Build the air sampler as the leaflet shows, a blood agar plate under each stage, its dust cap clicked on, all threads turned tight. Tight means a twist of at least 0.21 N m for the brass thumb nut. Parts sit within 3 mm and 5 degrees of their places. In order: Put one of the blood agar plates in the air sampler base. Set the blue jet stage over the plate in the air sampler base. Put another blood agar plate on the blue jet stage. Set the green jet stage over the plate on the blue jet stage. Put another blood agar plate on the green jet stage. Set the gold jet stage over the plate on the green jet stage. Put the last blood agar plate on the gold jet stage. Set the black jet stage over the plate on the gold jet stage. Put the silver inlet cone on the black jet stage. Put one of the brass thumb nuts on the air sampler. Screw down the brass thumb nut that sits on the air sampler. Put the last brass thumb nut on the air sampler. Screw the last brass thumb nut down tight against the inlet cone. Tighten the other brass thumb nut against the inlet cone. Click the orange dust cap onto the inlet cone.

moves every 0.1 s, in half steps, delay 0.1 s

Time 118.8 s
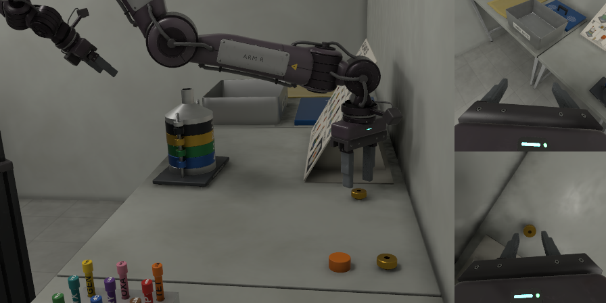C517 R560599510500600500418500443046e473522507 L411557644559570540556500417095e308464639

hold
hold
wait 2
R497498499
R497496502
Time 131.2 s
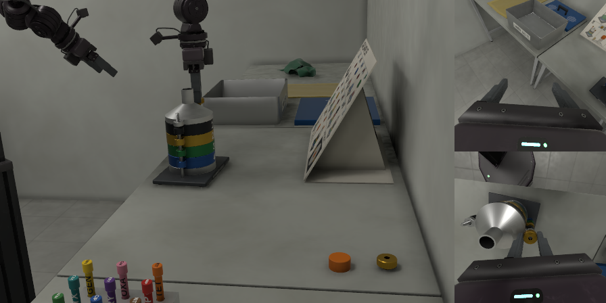C517 R478567579500600500499500600028e510466521 L410557644559570540556500417095e308464639

hold
R500502496500546500500
R500502496500592500500
R500502496500608500500
R500502496500610500500
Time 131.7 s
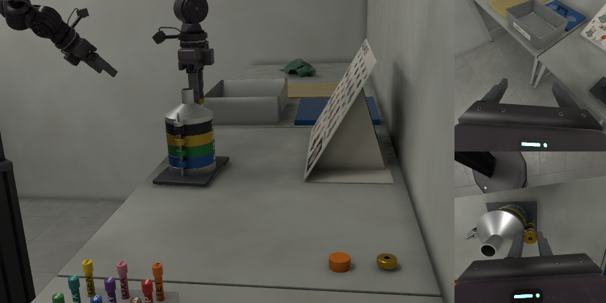C517 R478567579500600499541500591028e510469519 L411557644559570540556500417095e308464639

R500502496500610500500
R500502496499610498500e498508501
R499502494499612498500e500496504
R499502494500610500500
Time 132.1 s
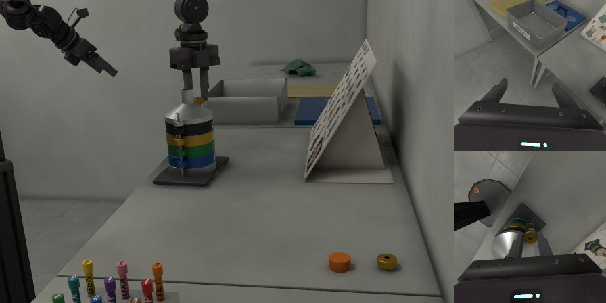C517 R478567579500600500591500541028e509472518 L411557644559570540556500417095e308464639

R499500494499610498500e499502503
R497500495499610498500e499496507
R497500495499610498500
R497500495499610498500e498502505
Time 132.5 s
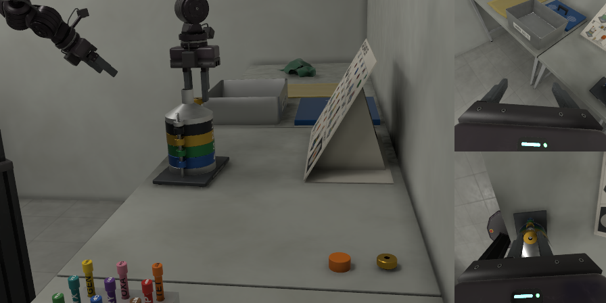C517 R478567579500600500588500452028e509472518 L411557644559570540556500417095e308464639

R497500495499610498500e500498504
R497500495499610498500e499502503
R495500496500610500500e498498505
R495500496500610500500
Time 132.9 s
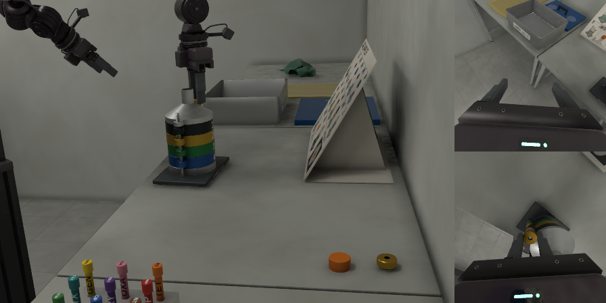C517 R478567579500600500525500403028e509472518 L411557644559570540556500417095e308464639

R495500496500612500500e498500505
R495500496500612500500e499496507
R496500497500610500500
R496500497500610500500e499502503
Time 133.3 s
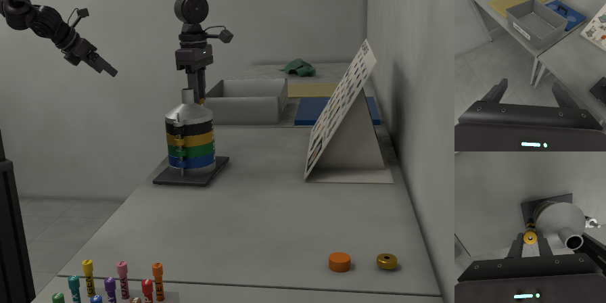C517 R478567578501600500446500416028e509472518 L411557644559570540556500417095e308464639

R496500497500610500500e500496504
R496500497500608500500e499502503
R496500497500610500500e499500503
R497500499500610500500
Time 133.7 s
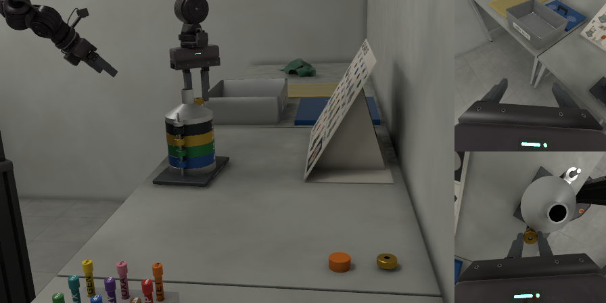C517 R478567578500600499402500483028e509472518 L411557644559570540556500417095e308464639

R497500499500610500500e497512499
R499500498500610500500
R499500498499610498500
R499500498499602498510
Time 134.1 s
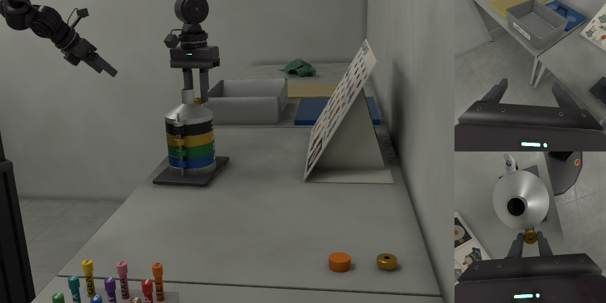C517 R478567578500600499421500561028e509475516 L411557644559570540556500417095e308464639

R499500498499562498508
R499500498500522500500
hold
hold
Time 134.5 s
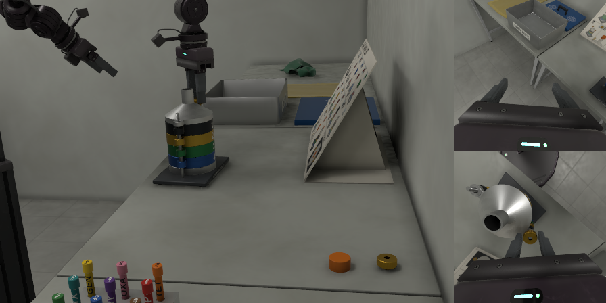C517 R478568579499600500450500586036e508477516 L411557644559570540556500417095e308464639

hold
hold
R500498496500454500500e502486508
R500498496500410500500
R499498498502392499500e504468516
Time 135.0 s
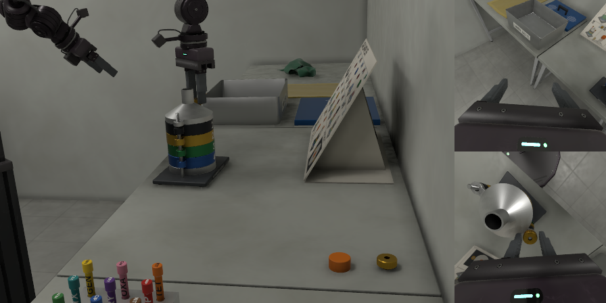C517 R478567578500600499431501572036e509475517 L411556644559570540556500417095e308464639

R499500498500392500500e506458519
R501498497500392500500
R501498497500392500500
R498500497501390502500e501476513
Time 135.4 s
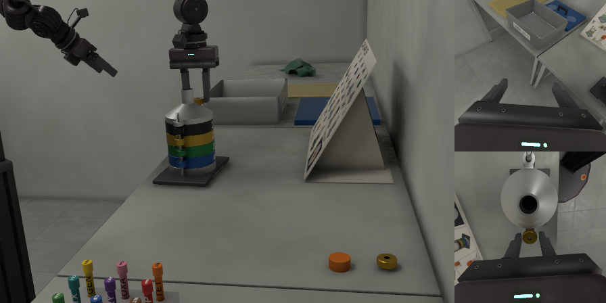C517 R478567578501600499400501499036e510468520 L411557644559570540556500417095e308464639

R501500497501390502500
R501498497500392500500
R499498498500392500500
R498498497500392500500
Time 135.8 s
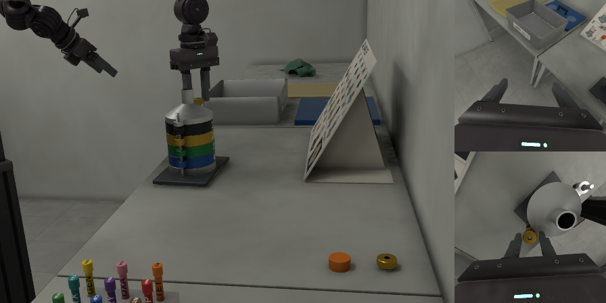C517 R478568579500600500426500433036e510464521 L411557644559570540556500417095e309464639

R501498497500392500500
R501500497500392500500
R501500497500392500500
R498500497501390502500
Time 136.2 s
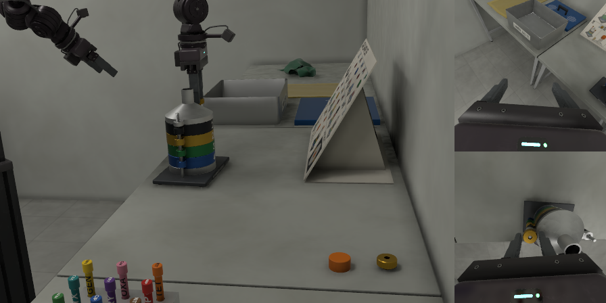C517 R478568579500600499508499400036e509459524 L411557644559570540556500417095e309464639

R499498498501390502500e496474518
R501498497500390500500
R501498497500392500500
R498500497500392500500e499500503
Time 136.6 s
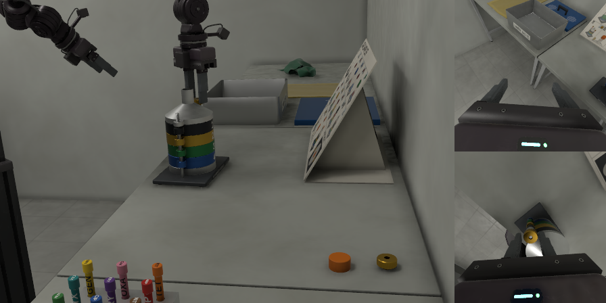C517 R478568578500600499579499439036e508454528 L411557644559570540556500417095e308464639

R500500496500392500500
R502498495501392502500e500504500
R502496499501392502500e500502500
R500500496500392500500e499506503
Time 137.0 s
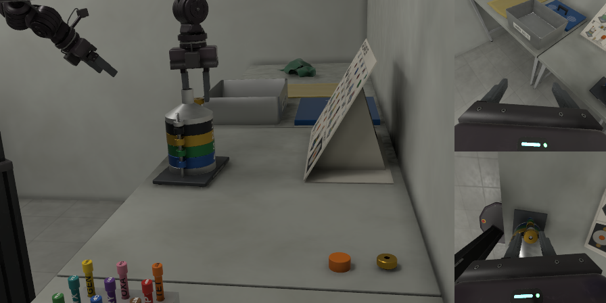C517 R478567578500600499599500516036e508454527 L411556644559570540556500417095e308464639

R499500498500390500500
R499498498501390502500e500502500
R501498497500392500481e503508494
R500500496500392500500e503510496
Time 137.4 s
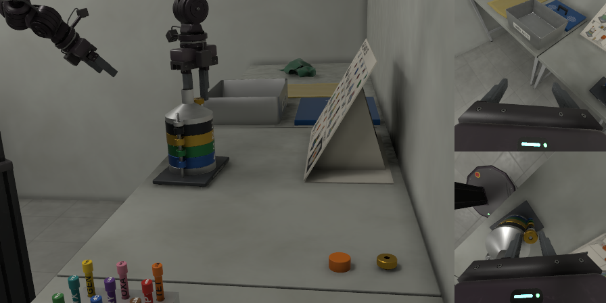C517 R478567579500600500555500583036e509454527 L410557644559570540556500417095e308464639

R501500497500398500500
R501500497500436500500
R499498498500478500500
hold
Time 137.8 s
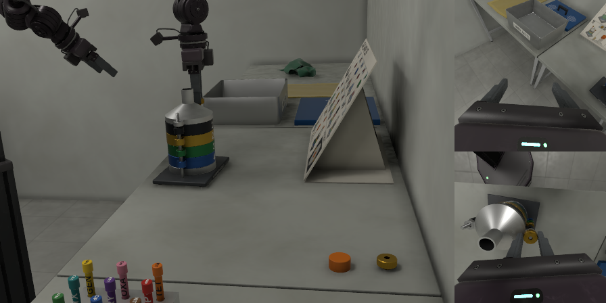C517 R478568579501600500500500600029e508453528 L411557644559570540556500417095e308465639

hold
hold
hold
R498500497500546500500
R498500497500592500500
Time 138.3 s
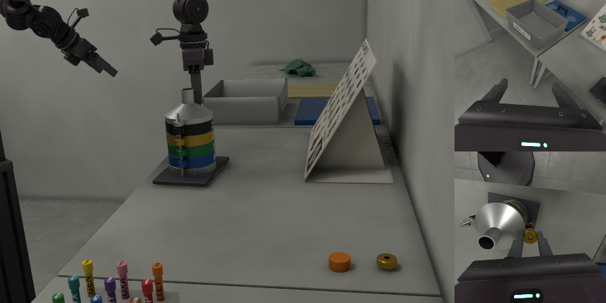C517 R478568579501600500504500600028e508454527 L411557644559570540556500417095e308464639

R498500497500608500500
R498498497500610500500
R498498497500610500500
R498498497500610500500
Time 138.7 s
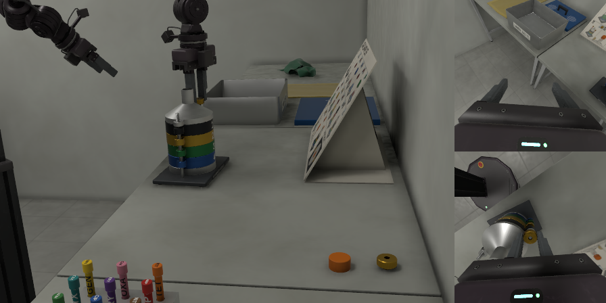C517 R478568579500600499574500567028e509461524 L411557644559570540556500417095e308464639

R498498497502610499500e501520490
R498498497502610499500
R498498497500610500500
R497498495500610500500
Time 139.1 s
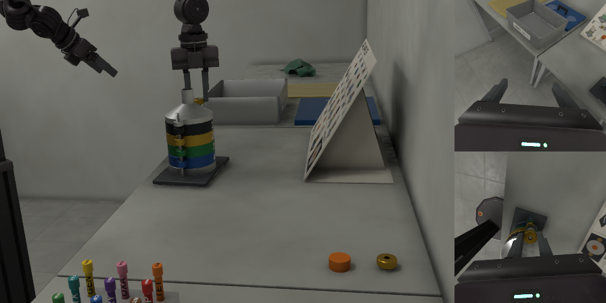C517 R478568579500600500600500491028e510466521 L411557644559570540556500417095e308464639

R497498495500610500500
R497498495499608498500
R497498495499608498500e498518497
R497498495500610500500
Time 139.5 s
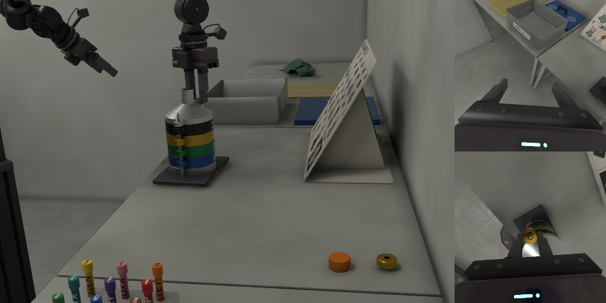C517 R478568579500600500561500421028e510470518 L411557644559570540556500417095e308464639

R497498495500610500500e497512499
R498498497500610500500e498498505
R498498497500610500500
R496498497500610500500e498502505
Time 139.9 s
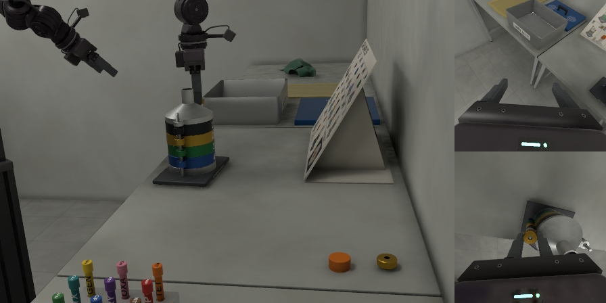C517 R478568579500600500484500401028e509472518 L411556644559570540556500417095e308464639

R496498497500610500500e500498504
R496498497500610500500
R496498497500610500500e500496504
R498498497500610500500
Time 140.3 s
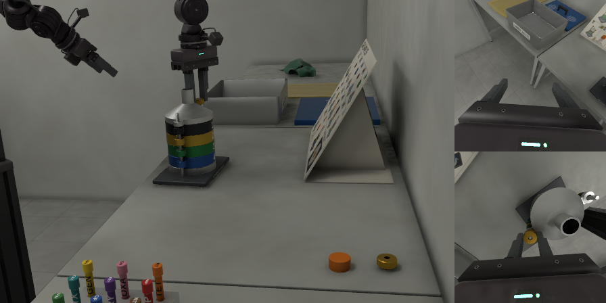C517 R478568578500600499416500445028e509472518 L411557644559570540556500417095e308464639

R498498497500610500500e500502500
R498498497500610500500e500494504
R498498497500608500500
R498498497499608498500
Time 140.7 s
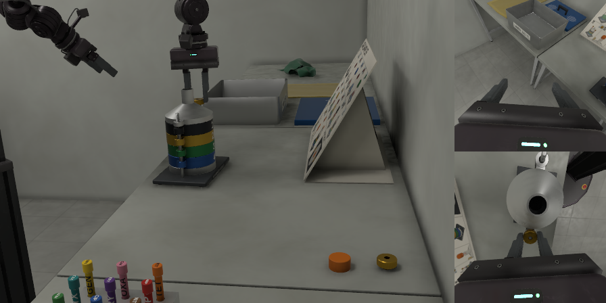C517 R478568578500600500403500524028e509472517 L411557644559570540556500417095e308464639

R498498497499610498500e496516497
R498498497499602498510
R498496497499564498508
R498496497500522500500
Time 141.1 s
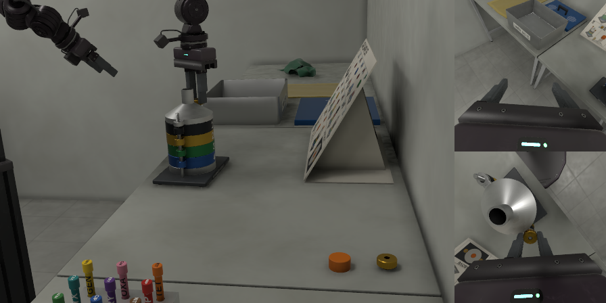C517 R478568579500600500446500584028e509475516 L411557644559570540556500417095e308464639

R498496497500504500500
hold
hold
hold
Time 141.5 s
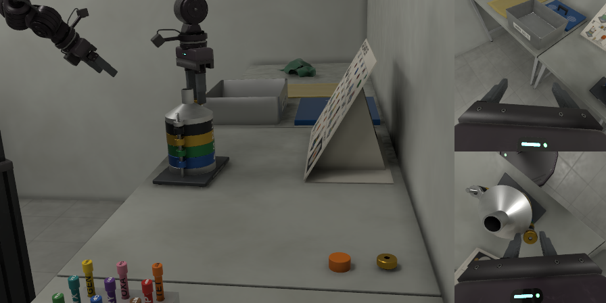C517 R478567578500600500450500587038e509476516 L410557644559570540556500417095e308464639

R502500499
hold
hold
hold
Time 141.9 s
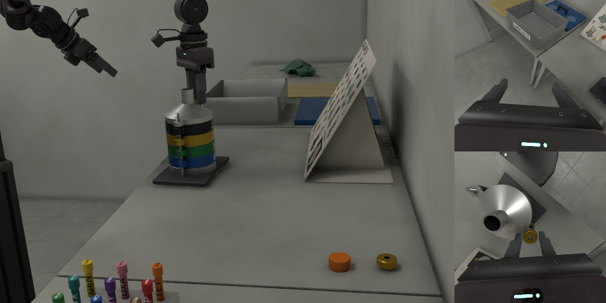C517 R478568579500600499450501587036e509476516 L411557644559570540556500417095e308464639

R498498497500454500500
R498500497500408500500e503482510
R501500497500392500500
R501498497500392500500
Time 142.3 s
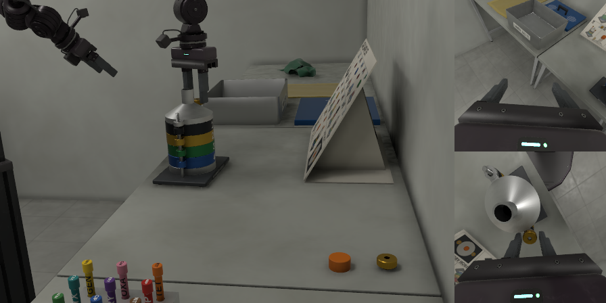C517 R478568578500600499413501548036e509473518 L411557644559570540556500417095e308464639

R501498497501392502500
R501500497500392500500e502476512
R501498497500392500500
R499498498500390500500
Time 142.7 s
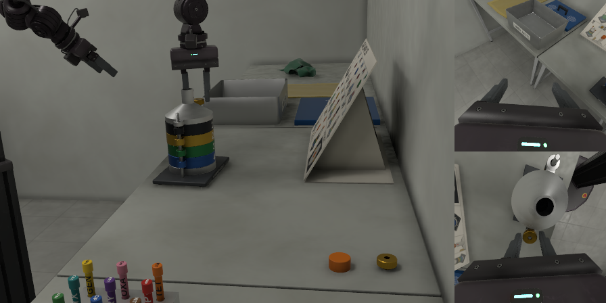C517 R478568578500600499405500469036e510468520 L411557644559570540556500417095e308464639

R499500498500390500500
R498500497500392500500e501474513
R500498496500392500500
R501498497500392500500
